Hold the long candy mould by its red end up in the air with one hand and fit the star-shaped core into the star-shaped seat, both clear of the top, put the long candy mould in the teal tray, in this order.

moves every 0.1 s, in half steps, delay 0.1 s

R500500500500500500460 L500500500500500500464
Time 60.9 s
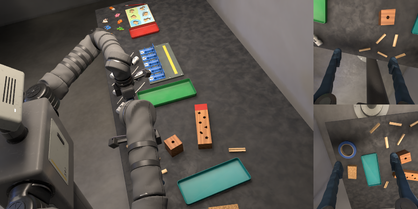C546 R464708379500600500470500595124e467664298 L442717450500600500530500405124e407671524

R500500500500518500460 L507504503500496500500
R500500500500544500460 L517508509498492501500
R500500500500576500500 L534518522497482502500
R500500500500602500460 L553528534495474503500
R500500500500618500460e509530511 L570538542493464504500
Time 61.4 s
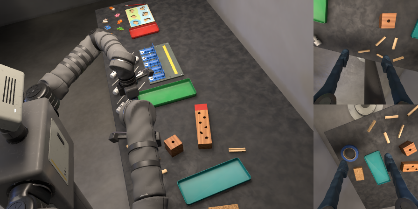C546 R464708378500600500499500600084e468665298 L446719452499600498536499407088e406672524

R500500500500626500465e510536513 L579544546494460506500
R500500500500626500500e510536513 L583544548493458504500
R500500500500626500500 L584546550493458504500
R500502500500626500500e504516507 L584544550493458504500
R500502500500628500500e501504502 L584546550493458504500
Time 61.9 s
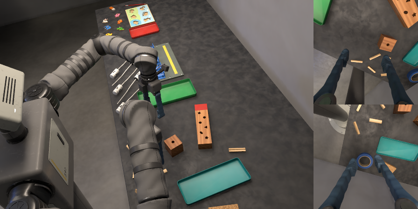C546 R464708378500600500580500559045e469672300 L463728462496600492562496422088e406678525

R500500500500628500500 L584544550493458504500
R500498500500626500500e500498500 L584544550493456504500
R501500502500626500500e500500500 L585544549493456504500
R500500500500626500500e499496498 L585546549493456504500
R508504505501602497500e499496498 L585544549495458503500
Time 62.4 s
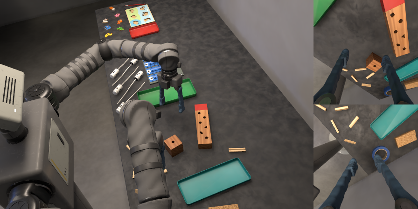C546 R464708378500600500595500468045e470673301 L481738473494599485584497446088e411684522

R520510509503564493500e499498498 L585544549495458503500
R540522520508534486500 L587544548495458503500
R562532530511524479500 L585544549492456502500
R583542541513526471500 L584544547492458502500
R593546547515528467500 L582542547495460503500
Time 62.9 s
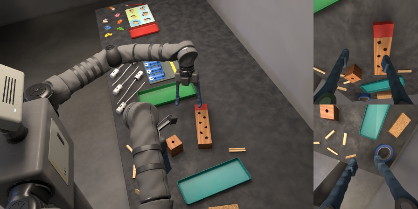C546 R470712381507600503573497432045e470674301 L498747483496598479596498473088e419689514

R597550549516528465500 L570536539497466502500
R599550548516528465500e505526516 L553526529498474501500
R599550548515530463500e505506516 L532514518499484498500
R600548550515530463500e504488519 L516506507499492498500
R599548548518530464500e506482525
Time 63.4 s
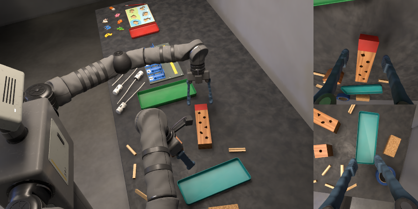C546 R491722391532594508555489417045e471680305 L511754491498597474600500496088e429692504

R599546548518528464500e505478532
R599548548518528464500e507478543 L502500499
R599548548515528463500e508476556
R599548548515530463500e509478569
R598546546516530465500e507478582
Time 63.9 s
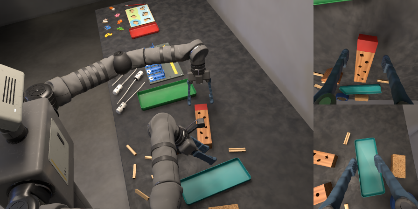C546 R515734403560580507529487405045e473675313 L512755491499597474600500497088e429692504

R598546546518530464500e505482593
R598546546518528464500e500488605
R597546545515528463500e495500613
R593544542514528466500e490508620
R578536537513524471500e486514609
